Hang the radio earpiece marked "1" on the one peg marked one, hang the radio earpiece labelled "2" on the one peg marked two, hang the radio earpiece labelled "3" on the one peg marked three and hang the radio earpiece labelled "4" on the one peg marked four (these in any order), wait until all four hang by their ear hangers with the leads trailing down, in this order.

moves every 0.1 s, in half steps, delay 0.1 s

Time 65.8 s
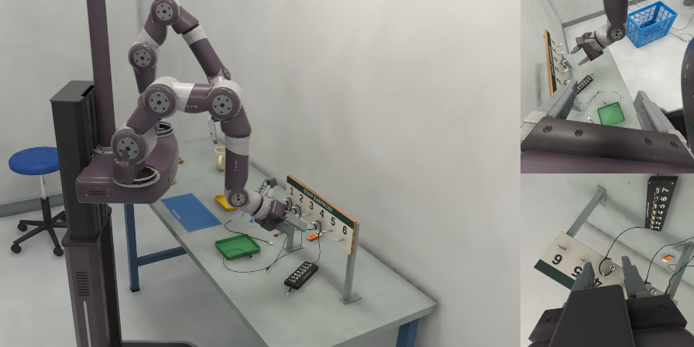C525 R536705602581557515445563555047e480605595 L483654656523565427404525493094e427563697

hold
hold
R485498489499504504500 L499504507503494503491
R469498475499508507500 L502510518503486505483
R452500457499514510500 L506516529506476508500
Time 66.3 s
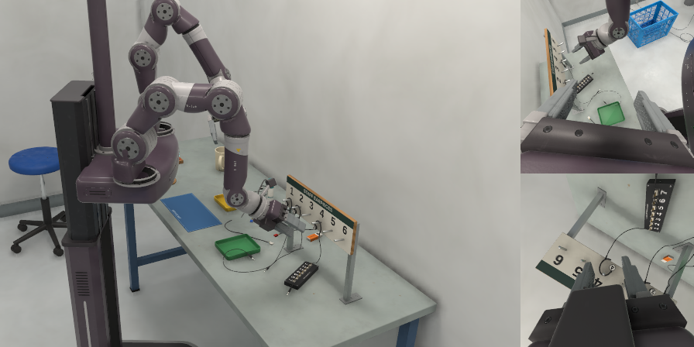C525 R534705600580559514445562556047e479603593 L484655658524566429403524490077e427563697

R437500444498518514500 L511522536511468512491
R424500432500524518500 L512526543512460513500
R417500425498528520500 L514530550512456516491
R411500423500530521500 L514532553512454516500
R409500421501532523500 L514532556512452516491
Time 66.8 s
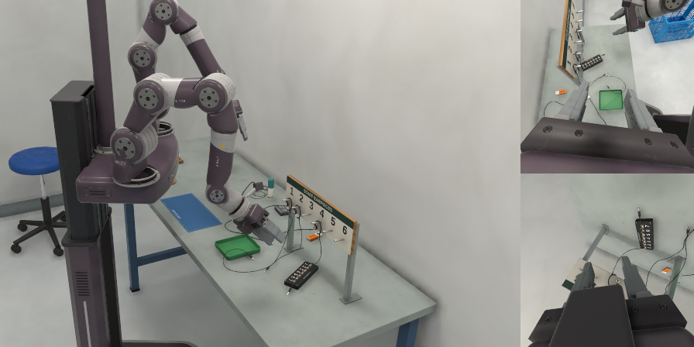C525 R518705585573569500448555565047e473597586 L487661667535574443408515463059e426563697

R411500423501534523500 L513532555511452515500
R409500421501538523500 L512532556511452515500
R409500421503540521500 L512532556511452515500
R409500424505540521500 L513532557512452513500
R409500424505542521500 L513532557512454513500
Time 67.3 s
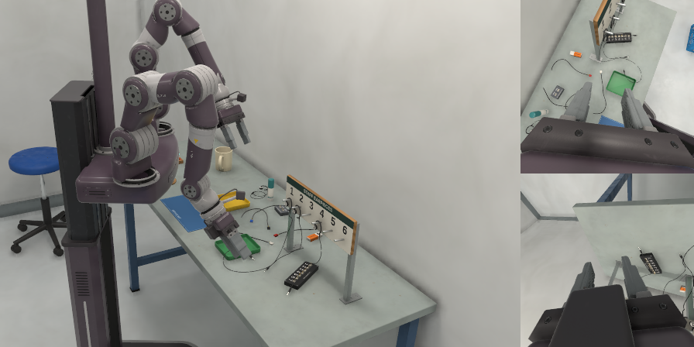C525 R491706562552583480464543583047e459589572 L492671684543585470435507425050e431564697

R411498426505544521500 L510532558511452515500
R411498428508544521500 L510532558509452514500
R413500433510544519500 L512532559508452512500
R423498439509540516500 L512532562508450509500
R436498448508534512500 L513532563509450508500
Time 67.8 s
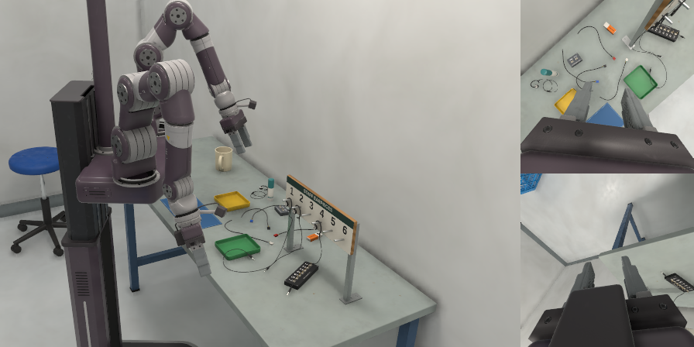C525 R467706543527592472493531595047e447584563 L495681699539592495472507404050e440568699

R453498463505524510500 L512534564509450505500
R468498476503516508500 L512534564507450504500
R484498488 L512534564507450504500
L514536566507450504500
R499498501 L515538567507450501500
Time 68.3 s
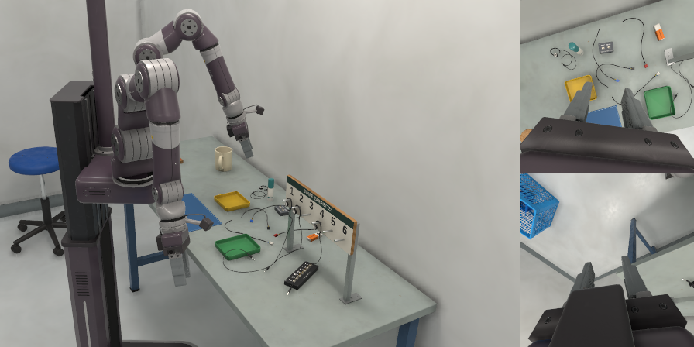C525 R458706535517595473507527596047e443583560 L498690715532593515514511402050e446576701

L514538569506450500500
L512538570506450500500
L514538571504450498500
L515540573504450498500
L516544576503450497500
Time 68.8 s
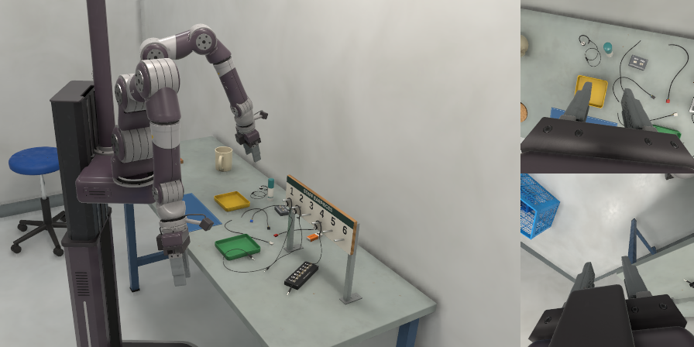C525 R458706535517595472506527596047e443583560 L502702735519593532561515422050e459591708

L517546574503450497500
L516546576501450496500
L517550577503450494500
L519554578501450493500
L519558578500450492500
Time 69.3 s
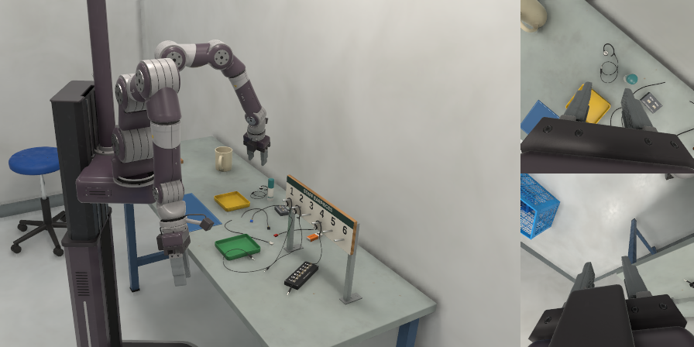C525 R458706535517595472506527596047e443583560 L507716756504593537590513458050e470607720

L519560578501452490500
L520566577501452490500
L518572573501452490500
L513572560501458490500
L509566543500466492500
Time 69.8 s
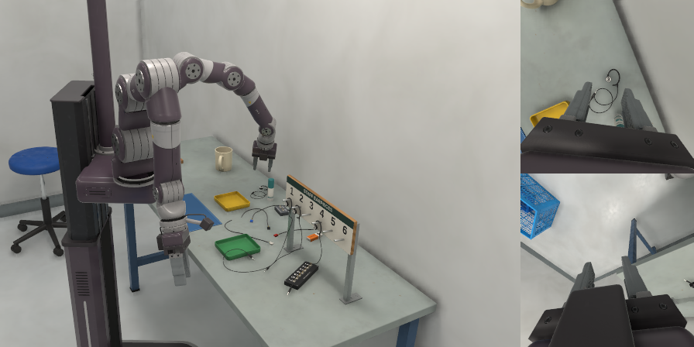C525 R458706535517595472506527596047e443583560 L512732774494593536600506499050e476626731

L507552525501476493500
L503534511501484493500
L500516503
hold
hold
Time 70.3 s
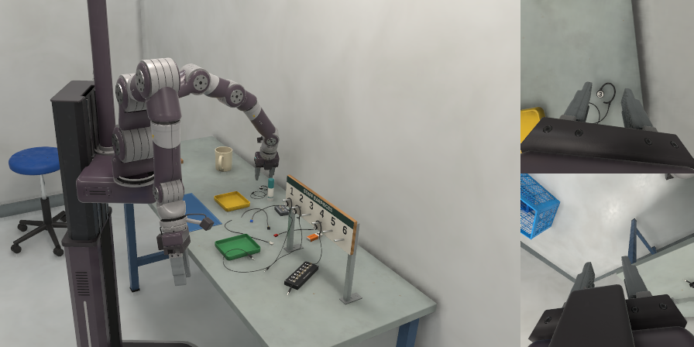C525 R458705535517595472506527596047e443583560 L513745781492594533598502520050e477641736

hold
hold
hold
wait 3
L499512501500502500500
L500528503500506500500
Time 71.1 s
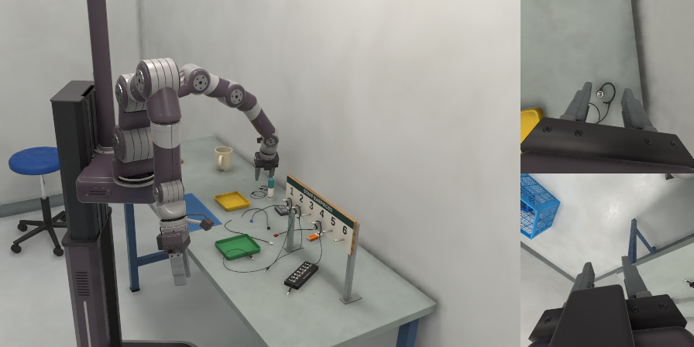C525 R458706535517595472506527596047e443583560 L513745781493594534598501519050e477641735

L500536503500508500500
L500536503
L499526501501502499500
L499514501501502499500
L497506500
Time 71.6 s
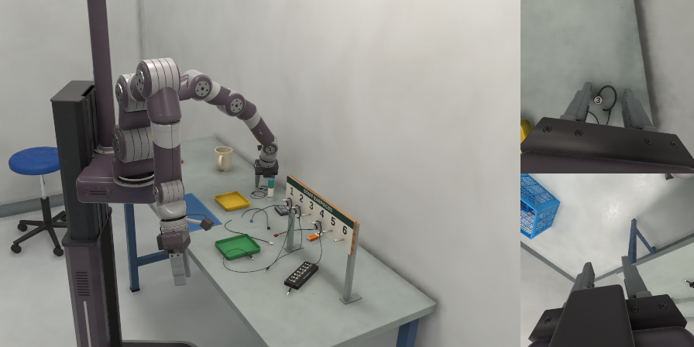C525 R458705535517595472506527596047e443583560 L513754782494594534599501515050e477650736

L497504500
L499502499
L499504499
hold
hold
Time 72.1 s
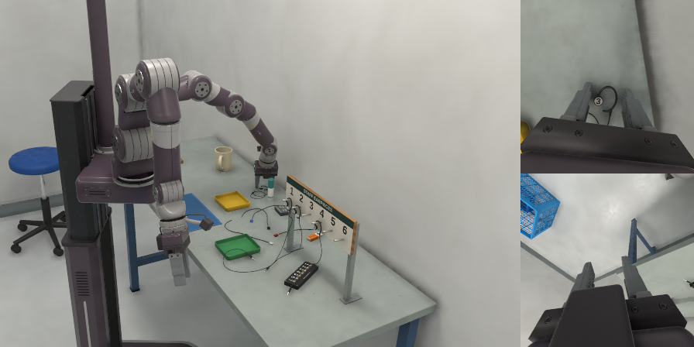C525 R458706535517595472506527596047e443583560 L513755782494594535599501514050e477650736

L499504499499500501483
hold
hold
L496504499500500500500
hold
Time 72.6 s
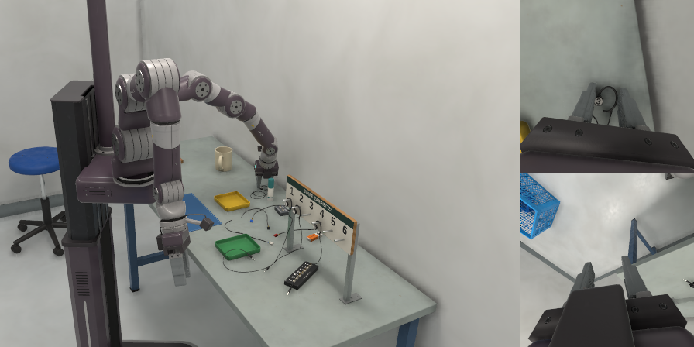C525 R458706535517595472506527596047e443583560 L514755782494594534599501514037e477651736

L496504499500500500494
hold
hold
L496486499
L496464499501500501500
L497432503509502502500
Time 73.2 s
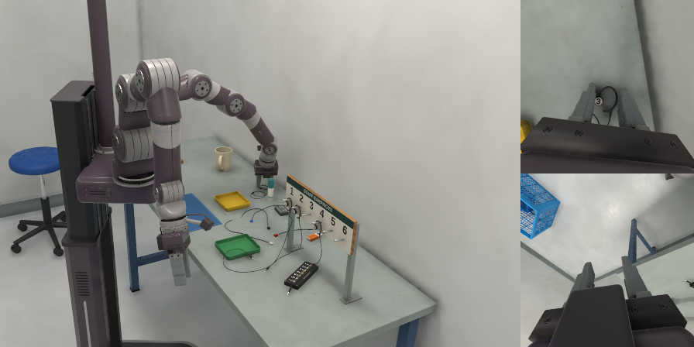C525 R458706535517595472506527596047e443583560 L513752782494593535599501514037e477647735

L496408504514502505500
L497388506520502507500
L497378506525502509500e491422465
L497376506526502510500
L497374506525500511500
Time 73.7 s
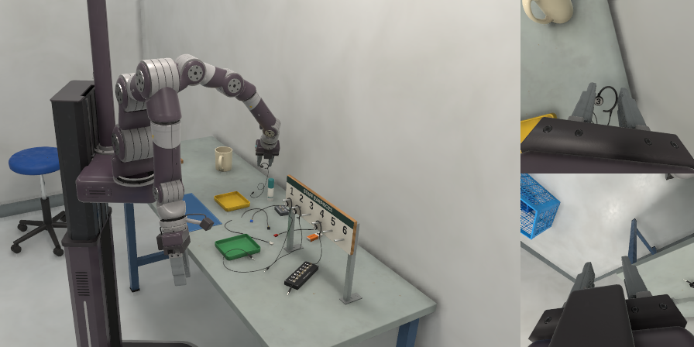C525 R458705535517595472506527596047e443583560 L513726783491586550599503512037e476629730

L496372504523500510500
L495372503525500509500
L493374496525500509500
L491374486522500509500
L487376475522500509500
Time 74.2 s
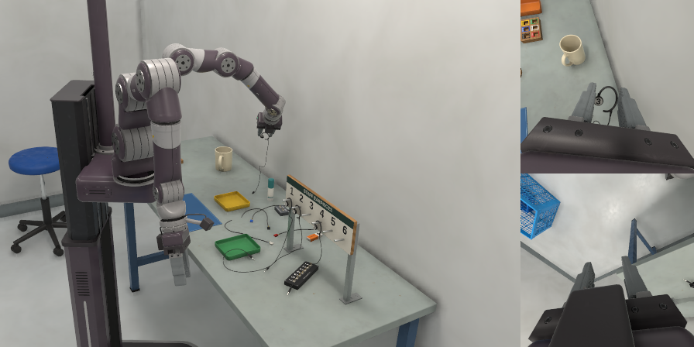C525 R458706535517595472506527596047e443583560 L512692782486572568599508512037e472609721

L485380463522502509500
L479392446522504509500
L474402433520506507500
L470416420519508506500
L465430407519510506500
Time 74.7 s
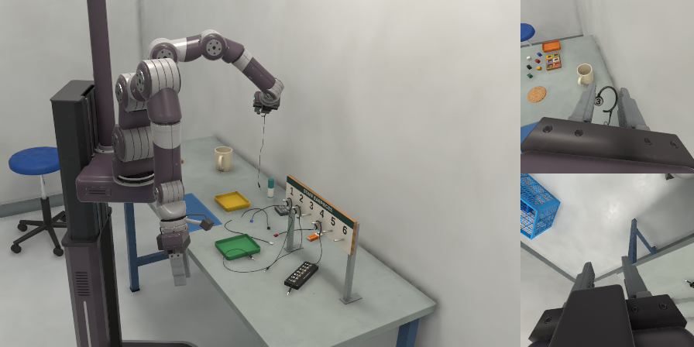C525 R458706535517595472506527596047e443583560 L507663768486557581599511509037e462592709

L465446399517512505500
L464462396516514503500
L464476393517518502500
L463486392516520501500
L466492391513524501500
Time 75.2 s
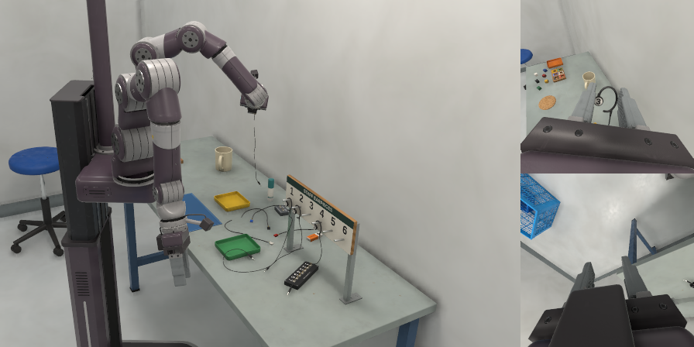C525 R458706535517595472506527596047e443583560 L497652736501541591599513493037e446582691

L467494390513528501500
L470496390513532498500
L475498389511534497500
L482498385510538495500
L488496382508542494500
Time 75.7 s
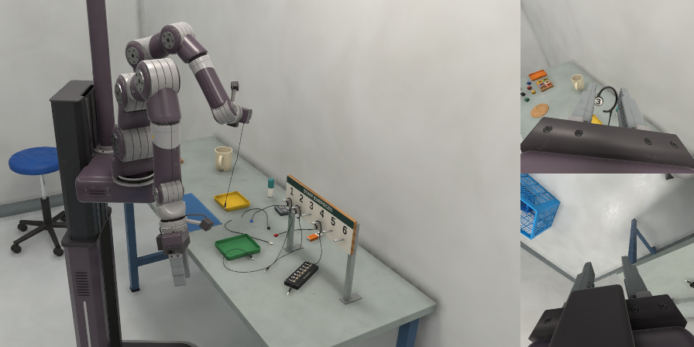C525 R458706535517595472506527596047e443583560 L491651707528530591594513467037e438582681

L495498380507544495500
L503498379507544495500
L510498378504542493500
L519498377501540493500
L529498378503536494500
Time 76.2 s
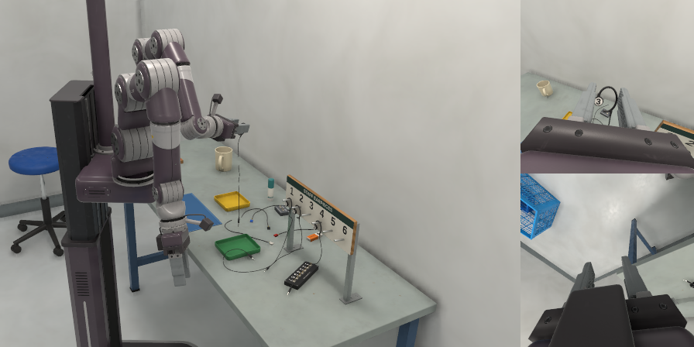C525 R458706535517595472506527596047e443583560 L491650673563522575575511434037e432585669

L536498379503532494500
L546498383501528493500
L556500386500522492500
L563508393500518492500
L567518399498516493500
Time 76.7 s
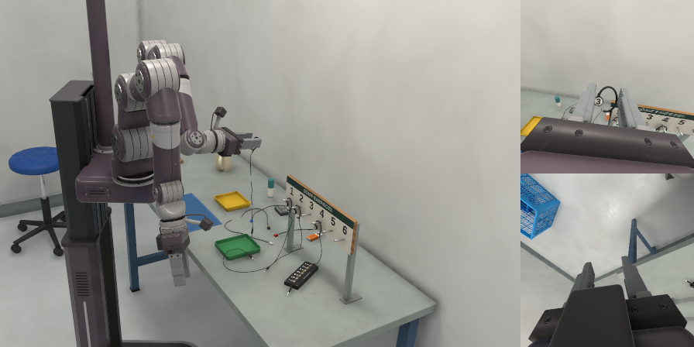C525 R458706535517595472507527596047e443583560 L504650641579517559558509419037e435593654

L566536409500514494500
L565556419500512494500
L559576434498510493500
L550592451498506493500
L541606469498504493500
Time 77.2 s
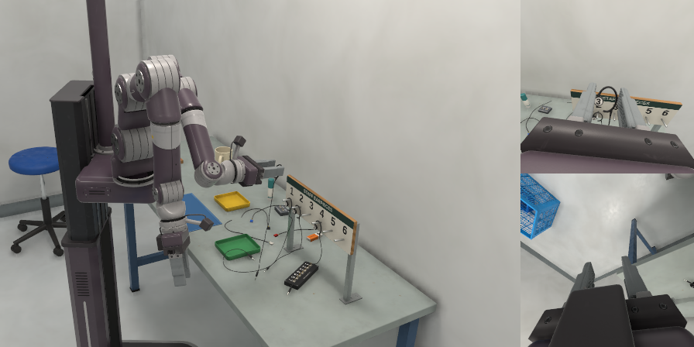C525 R458706535517595472506527596047e443583560 L522668618584512553553505415037e447620636

Re499502499 L533610484498504493500e532594461
L524602494500504494500
L514588502498502496500
L509564505
L503540505
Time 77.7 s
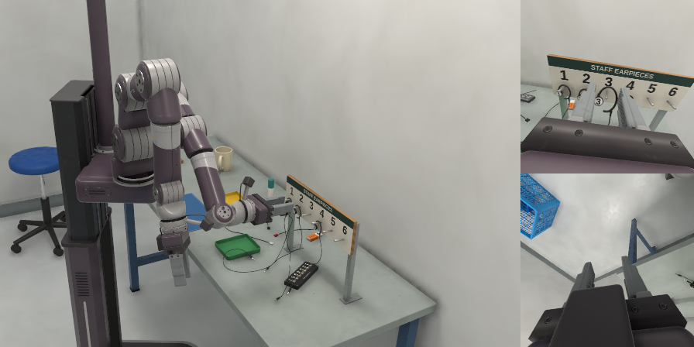C525 R458706535517595472506527596047e443583560 L528691616585508553553502415037e452640631

L502518504
hold
hold
L497498503
hold
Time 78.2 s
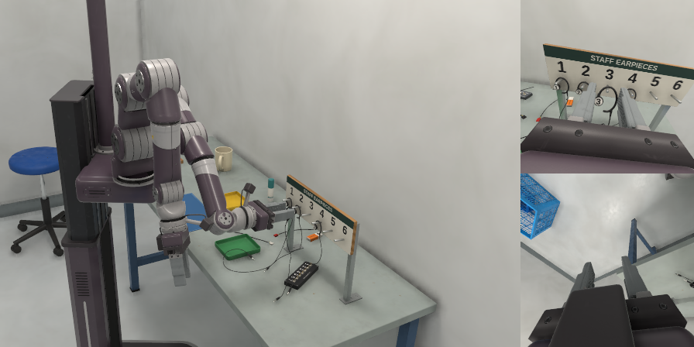C525 R458706535517595472506527596047e443583560 L529695616585508552552502415037e453646631

hold
hold
hold
hold
hold
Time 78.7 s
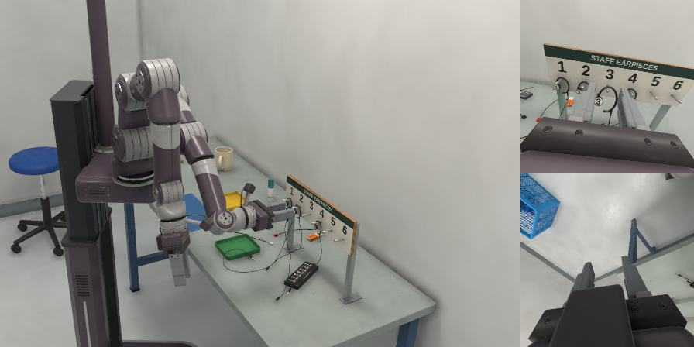C525 R458706535517595472506527596047e443583560 L529695616585508552552502415037e453646631

L500500503
L512510508501498499500
L526518516
L537522522501500499500
L544520526501500499500
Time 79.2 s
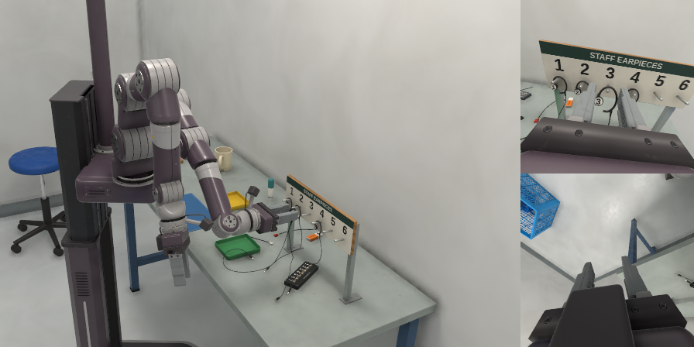C525 R458706535517595472506527596047e443583560 L533698618584507553553502415037e454650632

L542514525
L534508522
L522508517
L515512511
L507510507
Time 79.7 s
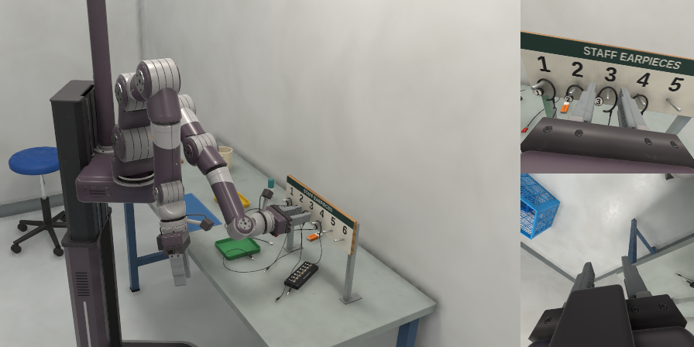C525 R458706535517595472506527596047e443583560 L543702624584506554554502416037e460656636

L502508504
hold
hold
hold
hold
hold
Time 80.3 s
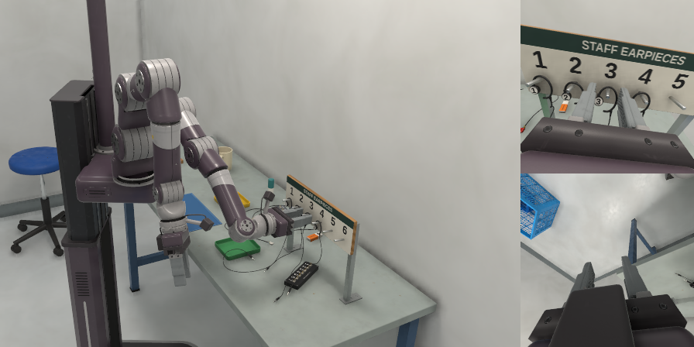C525 R458706535517595472506527596047e443583560 L544704624584506553553502415037e460659637

hold
L496496504
hold
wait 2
L497498503500500500514
L499498501500500500508
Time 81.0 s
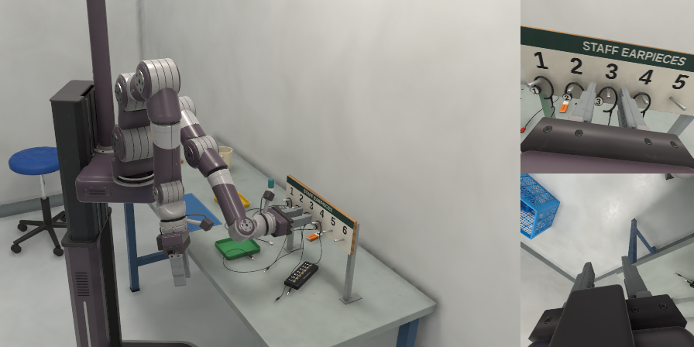C525 R458706535517595472506527596047e443583560 L543703624584506553553502415037e460659637

hold
L497498503
L496496502
L486496495
L472494489
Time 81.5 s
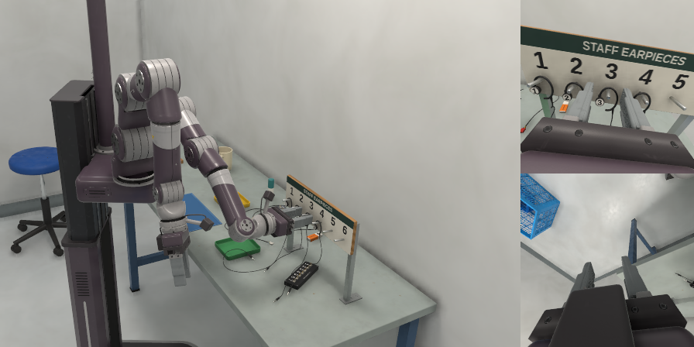C525 R458706535517595472506527596047e443583560 L543703624584506553553502415045e460658636

L459490480
L450488474
L467490483e486488482
L487496496e498490487
Re499502501 L494498500500498500535e504490487
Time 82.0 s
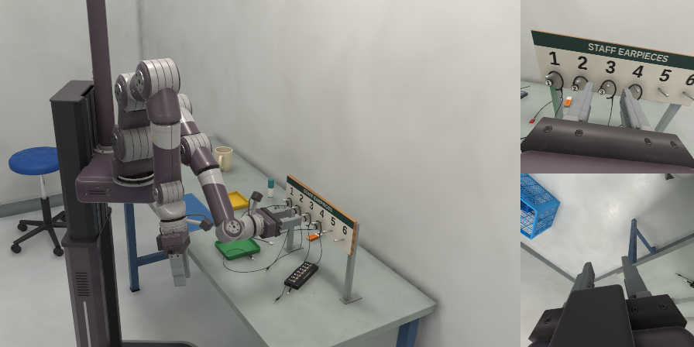C525 R458706535517595472507527596047e443583560 L534702619585506553553502415045e456655633

L475492489
L450488474
L437484465
L436486467
L445488472
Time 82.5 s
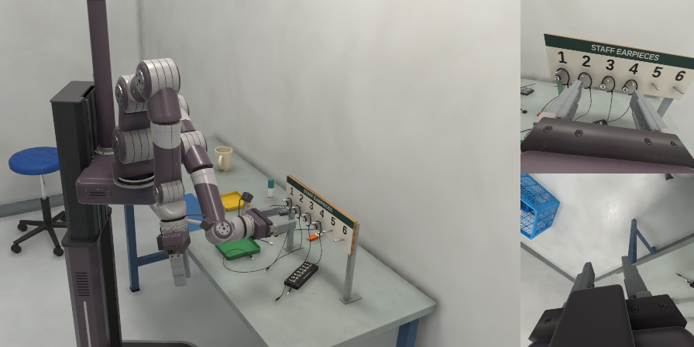C525 R458706535517595472506527596047e443583561 L526700613584506554553502416080e451652628

L458490478
L475494489
hold
hold
hold
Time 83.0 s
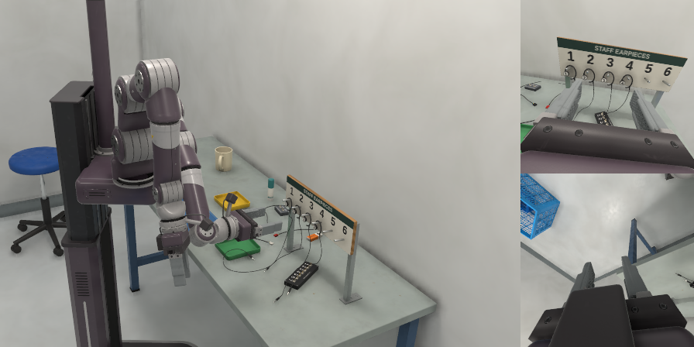C525 R458706535517595472506527596047e443583561 L517698608584507554554502416080e446651625

hold
hold
hold
hold
hold
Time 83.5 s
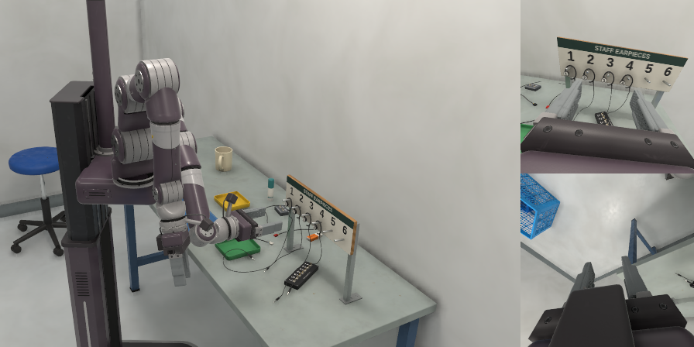C525 R458706535517595472506527596047e443583561 L517698608584507554554502416080e446651625

hold
hold
hold
hold
hold
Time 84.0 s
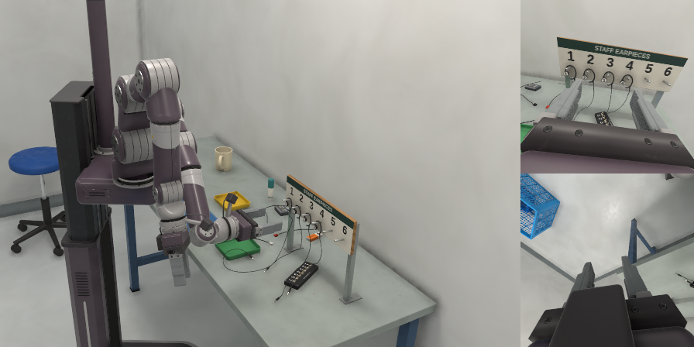C525 R458706535517595472506527596047e443583561 L517698608584507554554502416080e446651625

hold
hold
hold
hold
hold
